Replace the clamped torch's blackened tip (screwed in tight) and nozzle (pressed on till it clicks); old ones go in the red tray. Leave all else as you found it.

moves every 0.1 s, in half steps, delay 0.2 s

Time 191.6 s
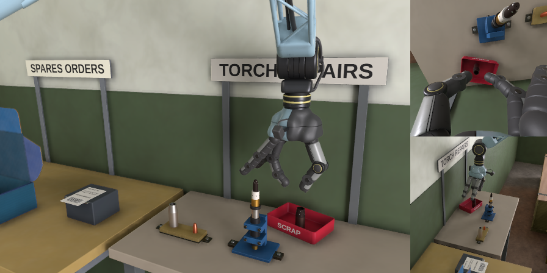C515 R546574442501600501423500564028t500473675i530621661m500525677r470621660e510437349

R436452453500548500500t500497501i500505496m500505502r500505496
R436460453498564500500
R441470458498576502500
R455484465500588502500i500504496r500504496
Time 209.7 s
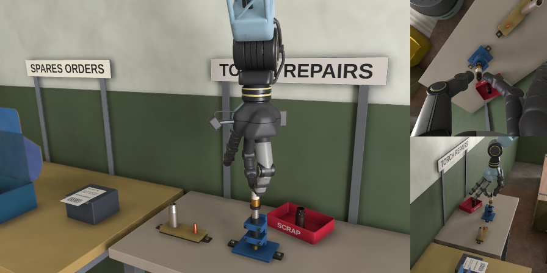C515 R524571427500600500497500600018t500478676i530622660m500520678r470623658e494420347

R500500498500604500500
R497500497500604498500i500505496
R500500498500606498500
R500500498500608500500i500503497
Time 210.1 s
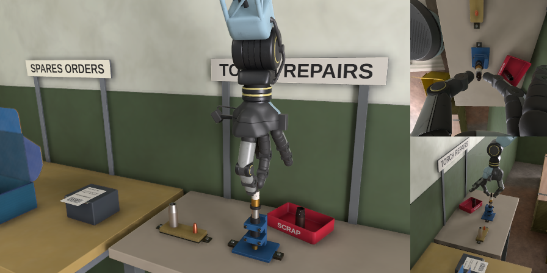C515 R524571427499600500567500575018t500478676i530622660m500520678r470625657e486418353

R500500498502608500500
R499500496500608498500
R497500497500608498500
R500500498500608500500
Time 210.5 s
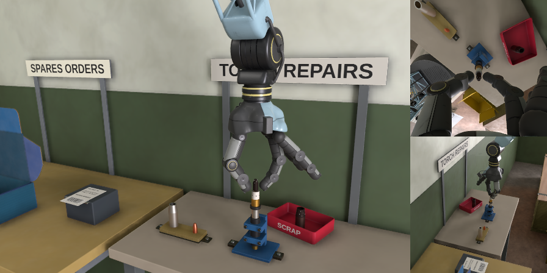C515 R524571427500600500600500506018t500478676i530625656m500520678r470625657e477417360

R502500498500608500500
R500500498500608498500
R500500498500608498500e459518544
R499500496500606498500
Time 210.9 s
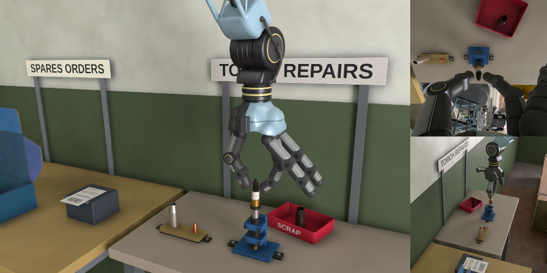C515 R524571427500600500568500427018t500478676i530625656m500520678r470625657e468418367

R501500494500604500500
R497502497500604500500t500503500m500496500
R500500498500604498500t500505500m500494500
R502500498500590498500
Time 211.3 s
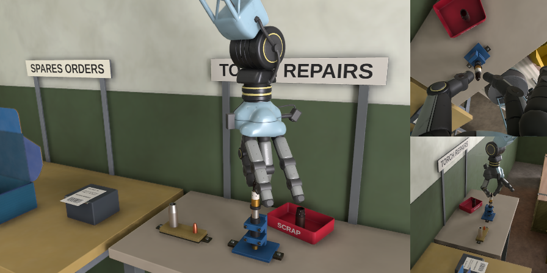C515 R524571427499600500508500400018t500478676i530625656m500520678r470625657e460420372

R500500498500554500500t500505500m500494499
R499502496500520500500t500502500m500494500
R501500496500500500500t500502499i500499501m500496498
R501500496500478500500t500507497i500495504m500488495r500495504
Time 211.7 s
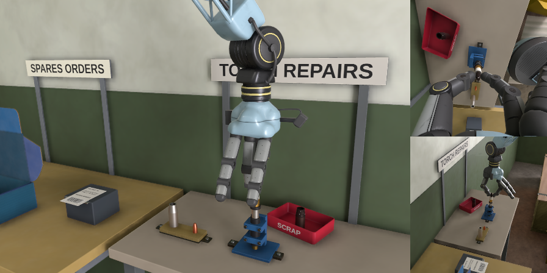C515 R524571427500600500457500410009t500482676i530625656m500514679r470625657e455421376

R502502498500440500500t500513494i500493506m500480490r500493506
R502500498502410500500t500515493i500493506m500478489r500493506
R499500496502398500500t500515494i500492506m500477489r500492506
R500500498500396500500i500492506r500492506
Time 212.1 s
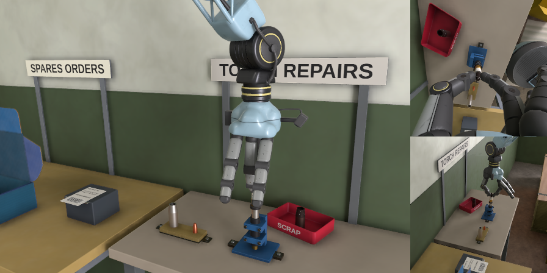C515 R524571427500600500492500400006t500483675i530619662m500512678r470619662e459420373

R500500498500394500500i500492506r500492506
R500500498500392502500i500492505r500492505
R499500496500392502500i500492505r500492505
R500500498500392502500t500514494i500492505r500492505
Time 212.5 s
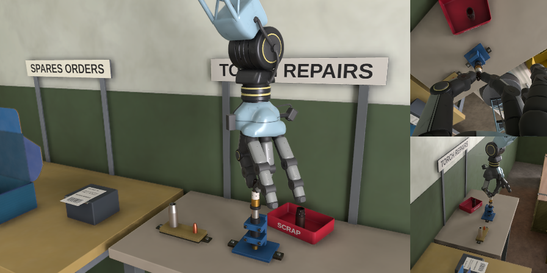C515 R524571427500600500563500422005t500484675i530610669m500512678r470610669e467418367

R499500496500392500500i500492505r500492505
R499500496500392502500e547510481
R497500497500392502500
R499500496500392502500
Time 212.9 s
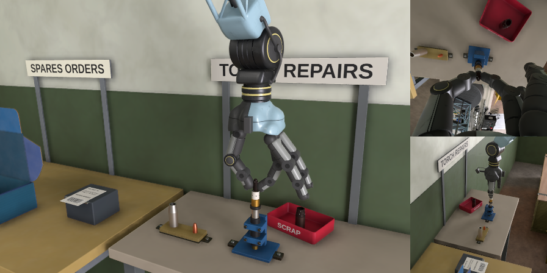C515 R524571427501600500599499489005t500484675i530600674m500513678r470600674e476417361

R497500497500390502500
R497500497500390502500
R499500496500392502500
R497502497500396502500
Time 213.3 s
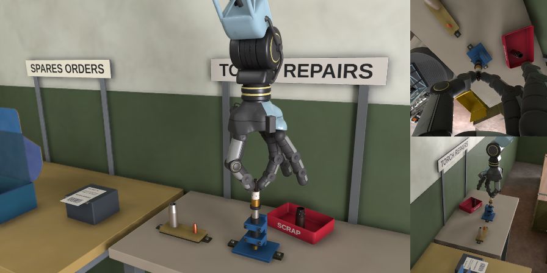C515 R524571428500600500583500555005t500484675i530599675m500513678r470599675e485418354

R497502497500396502500
R499500494500396500500
R499502494500396500500
R499502494498398500500e548530485
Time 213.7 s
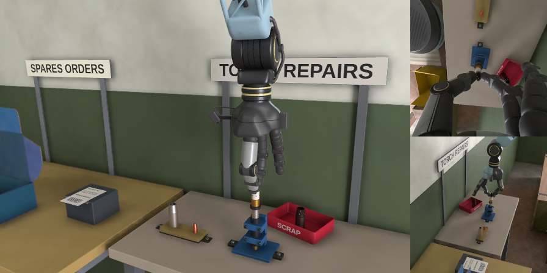C515 R524571428500600501522499597005t500484675i530599675m500513678r470599675e493419348

R499502494498398502500
R499502494498396502500
R499502494498396500500
R499502494500398500500
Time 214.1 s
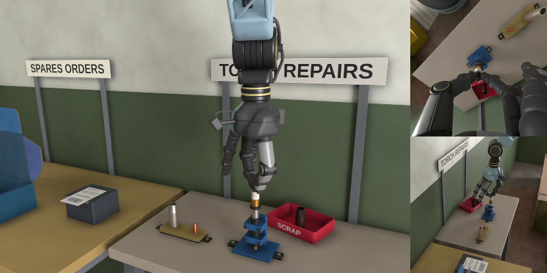C515 R524571428500600500450500587005t500484675i530599675m500513678r470599675e502423341

R499502494500400500500
R499502494500402502500
R499502496498402500500
R501502496498402500500
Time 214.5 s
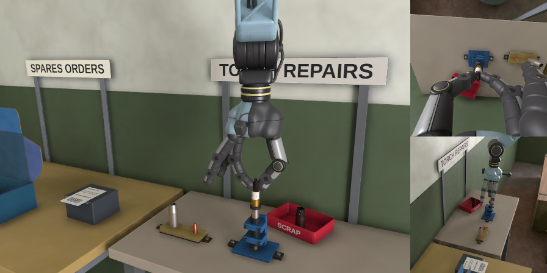C515 R524571428500600501405500531005t500484675i530599675m500512678r470599675e510428335

R501502496500402500500
R501502496500404500500e543546492
R501502496500428500500
R501502496500466500500
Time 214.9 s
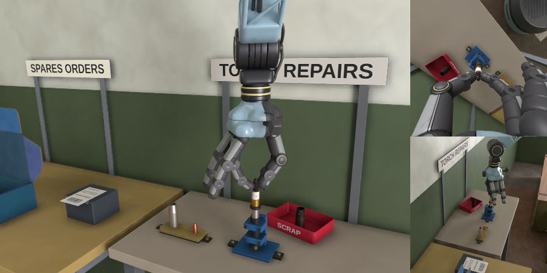C515 R524571428500600500411500454005t500484675i530599675m500512678r470599675e518434330

hold
hold
R502502498500498500500t500510496m500484493
R499502496500494500500t500503499m500495498
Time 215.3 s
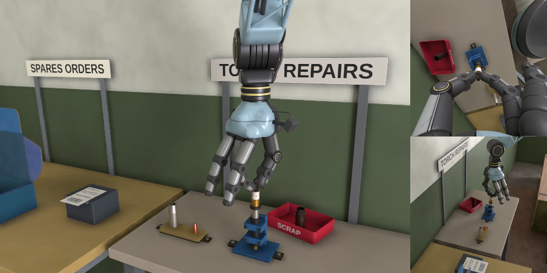C515 R524571427500600500419500441005t500484675i530599675m500512678r470599675e520435329

R499502496500498500500t500499500m500501500
R501502496500512500500
R501502496500544500500t500499500
R499502496502576500500t500499500m500501500
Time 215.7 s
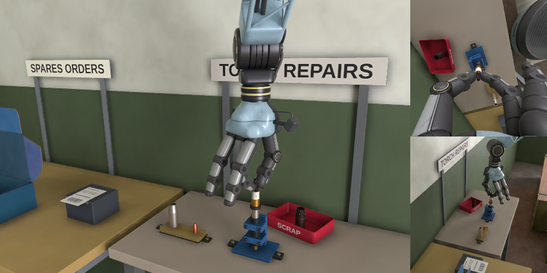C515 R524571427500600500419500441009t500482675i530599675m500514678r470599675e520435329

R498500498502594500500t500497500m500503500
R500500498500598500500t500496500m500503500
R500500498500600500500
R500500498500600500500t500498500i500509494m500503500r500510494
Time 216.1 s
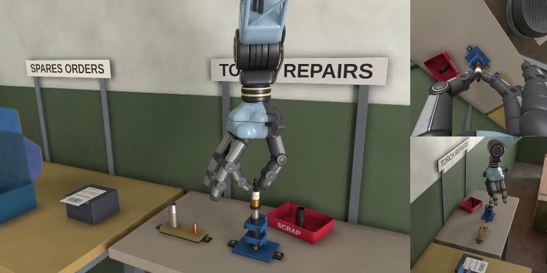C515 R524571427500600500401500489012t500481676i530599675m500516678r470599675e513430334

R499498496500600500500t500501500i500515491m500502500r500515491
R502498498500600500500t500501500i500520487r500519487e465492543
R499500496500602498500t500501500i500515489r500515489
R499500496500602498500t500499500i500509493r500509493
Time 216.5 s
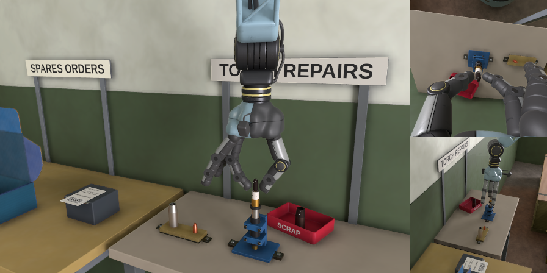C515 R524571427500600500418500558017t500479676i530610668m500519678r470610669e505425339

R500498498500604500500t500499500i500506495r500506494
R500500498502604500500i500504496
R501500496500604500500r500503497
R497500497500602500500i500502498r500503497
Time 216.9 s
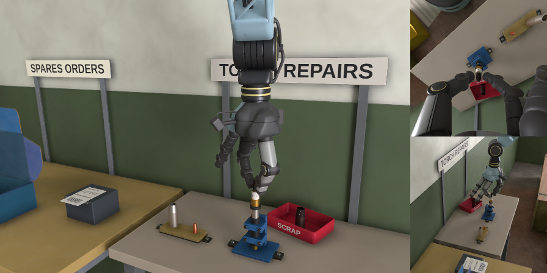C515 R524571428500600500479500598018t500478676i530623658m500519678r470621660e496421346

R500500498500602498500i500505496r500503497
R499500496500604498500i500505496r500503497
R499498496500606500500i500502498r500503497e465504543
R499500496502606500500r500503497
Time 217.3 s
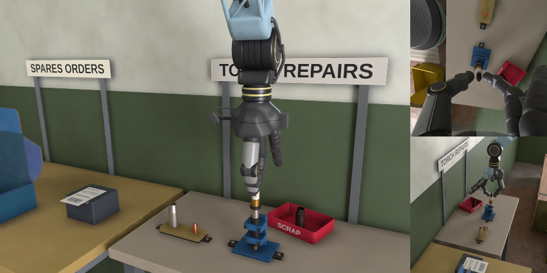C515 R524571427500600500551500586018t500478676i530624658m500519678r470619662e487418352

R502500498502608500500i500501499r500503497
R498500498500608498500r500503497
R500500498500608498500r500505496
R500500498500608500500
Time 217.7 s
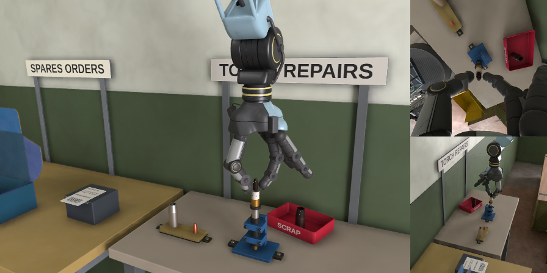C515 R524571427500600501597500525018t500478676i530623659m500519678r470616664e479417358

R499500496500608500500r500505496
R499500496500608500500r500505496
R500500498500608498500r500504496
R500500498500608498500
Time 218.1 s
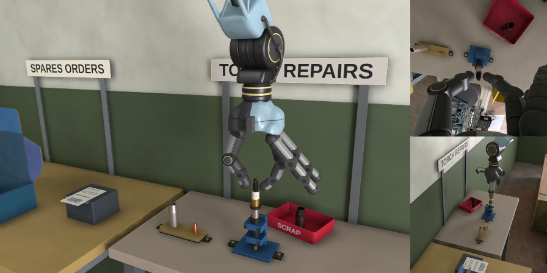C515 R524571427499600500587500450018t500478676i530623658m500519678r470621661e471418364

R500500498500606498500r500504496e461520544
R499502496500604500500
R501500496500604500500t500503500i500501499m500496500r500504496
R499500496500604500500t500504500m500495500
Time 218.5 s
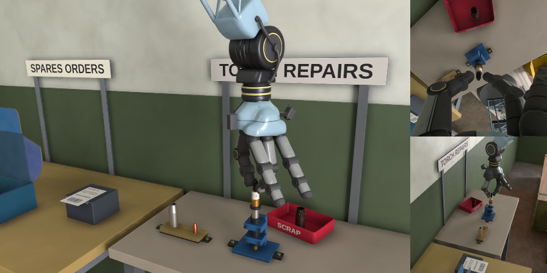C515 R524571428500600500527500404018t500478676i530623658m500519678r470621660e463419370

R500500498500590498500t500504500m500495500
R500502498500554498500t500504500m500495500
R499502496500520500500t500504500i500502498m500495500
R499500496500500500500t500501500m500497499
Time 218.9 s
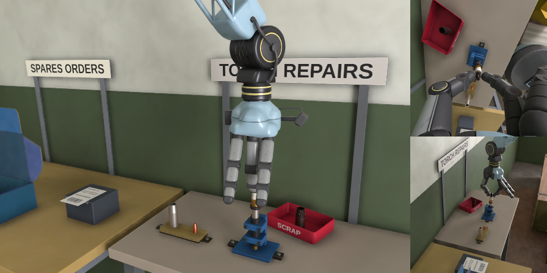C515 R524571427500600500460500408010t500481676i530623659m500515678r470620661e456421376

R501500496500478500500t500506498i500500499m500489495r500502498
R502502498500440500500t500512495i500496503m500481491r500499501
R502502498500408500500t500515493i500493505m500478489r500495504
R502500498500396500500i500494505r500493505
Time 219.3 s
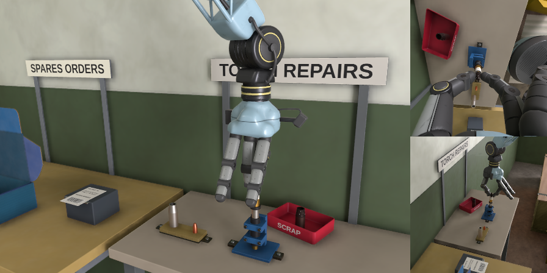C515 R524571427500600500466500406007t500483676i530620661m500513678r470619662e458421374

R500500498500394500500t500514494i500496503m500477489r500493505
R500500498500396502500i500498501r500493505
R499500496500396502500i500498501r500492505
R499500496502396502500
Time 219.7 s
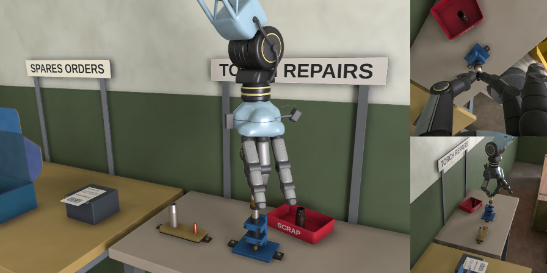C515 R524571427501600499539499408005t500484675i530610669m500512678r470612667e465418368

R499500496502394502500
R499500496500394502500r500496502
R500500498500396500500r500496502
R497500497500396500500r500495502
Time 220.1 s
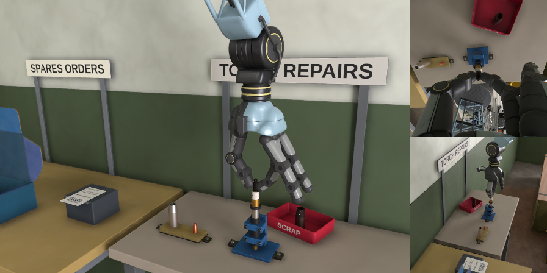C515 R524571427500600500592500460005t500484675i530603673m500512678r470604672e474417362

R497500497500396502500
R497500497498394502500r500496502
R497500497500394502500r500495502e547518483
R497500497500396502500
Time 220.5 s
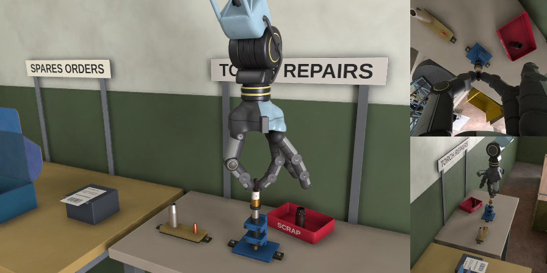C515 R524571428500600500591500542005t500484675i530603673m500513678r470599675e481417356

R499500496500396502500
R497502497498396502500
R497502495500394500500
R499502494500394500500
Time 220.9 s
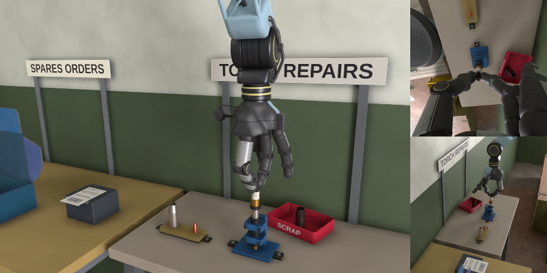C515 R524571428500600500537500593005t500484675i530603673m500512678r470594676e490419350

R499500494500396502500
R499502494498396502500e550532485
R499502494498396500500
R499502494498396500500
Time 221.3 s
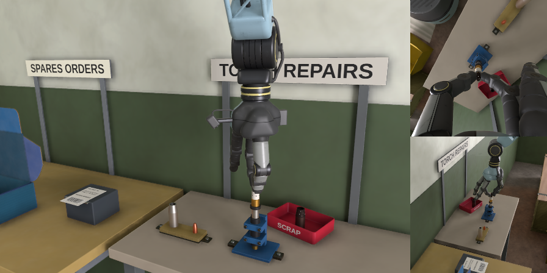C515 R524571428500600501472499596005t500484675i530603673m500512678r470594676e499422343

R499502494498398500500
R499502494500398502500
R499502494500400502500
R499502496500400500500e547542489
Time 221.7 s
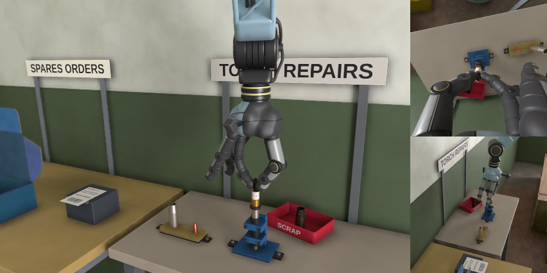C515 R524571428500600500410500543005t500484675i530603673m500512678r470594676e507426337

R499502496500402500500
R501502496500404500500
R501502496500416500500
R501498496500438500500
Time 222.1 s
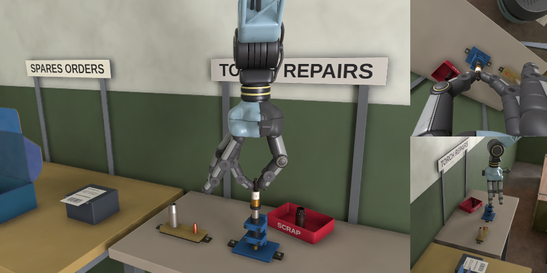C515 R524571428500600500402500482005t500484675i530603673m500512678r470594676e516432331

R501498496500460500500
R499496496500476500500
R500496498500488500500
hold
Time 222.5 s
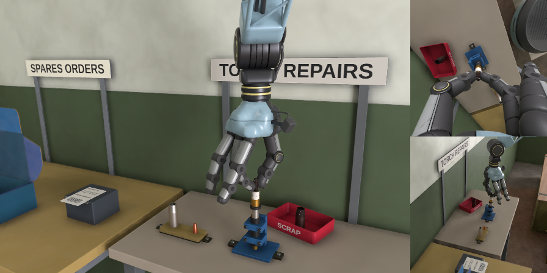C515 R524571427500600500418500443005t500484675i530603673m500512678r470594676e519435329

hold
R499500496500500500500
hold
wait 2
R499498496500496500500t500512495i500505497m500481491
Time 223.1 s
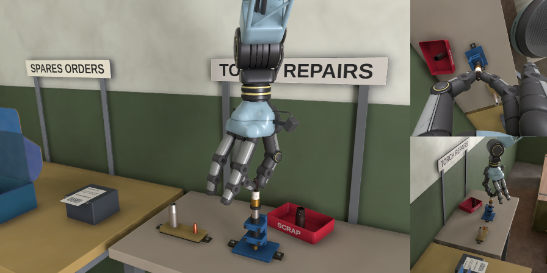C515 R524571427500600500419499441005t500484675i530603673m500512678r470594676e520435329

R502498498502494500500t500505498i500502499m500492497
R502498498502498500500t500499500i500499500m500500501
R501498496500510500500i500498501m500501500
R499500496500544498500t500499500
R499500496500576498500t500499500m500500499
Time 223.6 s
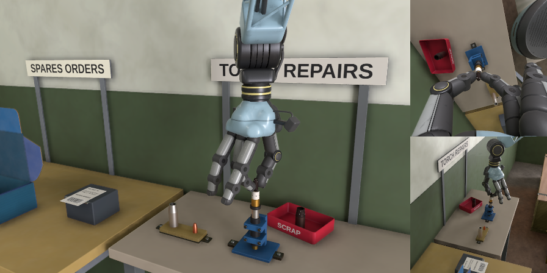C515 R524570428500600500420500440008t500482676i530603673m500514679r470594676e520435329

R500498498502592500500t500498500i500503498m500502500r500504498
R502500498502598500500t500496499m500504499
R501500496500598500500
R498500498500598500500t500499500m500502500
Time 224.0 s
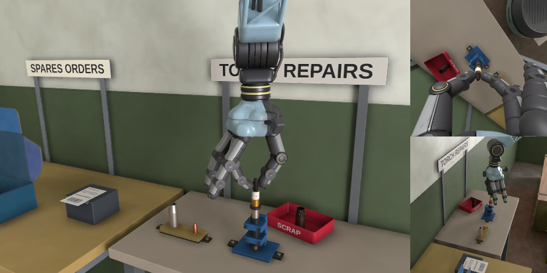C515 R524570428500600500401500489012t500481676i530604672m500516678r470596675e512429333

R500500498500600500500i500506496m500502500r500510495e467492544
R499500496500602500500i500513491r500518489
R499500496500602500500i500514490m500501500r500519488
R500500498500602498500i500511491r500516489
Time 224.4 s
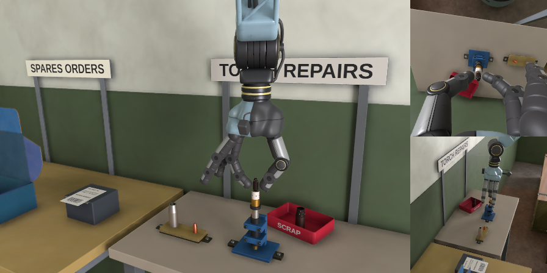C515 R524571427500600500424500565017t500479675i530611668m500519678r470606670e505424339

R500498498500602498500i500507494
R499500496500602500500t500499500i500505496r500506495
R499500496502602500500
R499500496502604500500i500503497r500502498
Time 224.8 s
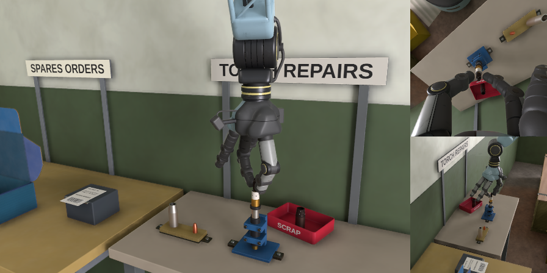C515 R524571428500600500478500598017t500479675i530620661m500519678r470622659e496420346

R500500498500604500500
R500500498500604500500r500501499
R499502496500604500500
R499500496500606498500e461506544
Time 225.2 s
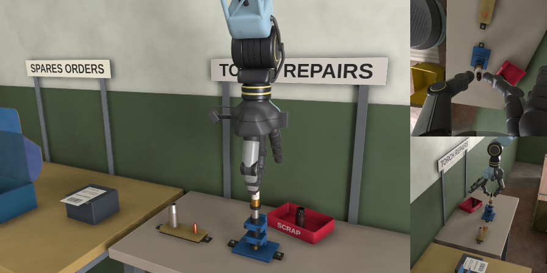C515 R524571427500600500551500586018t500478676i530624657m500519678r470624657e487418352

R499500496500608498500
R500500498500608500500
R500500498500608500500
R500500498500608498500
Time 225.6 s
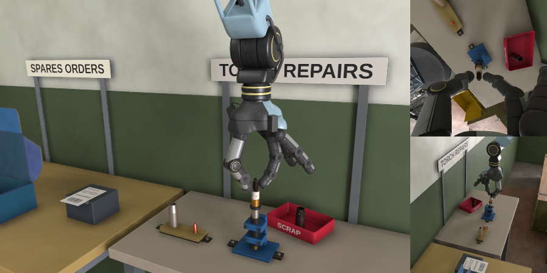C515 R524571427500600500596500526018t500478676i530625657m500519678r470624657e480417357

R500500498500608498500
R500500498502606498500
R501500496502606500500
R499500496500608500500
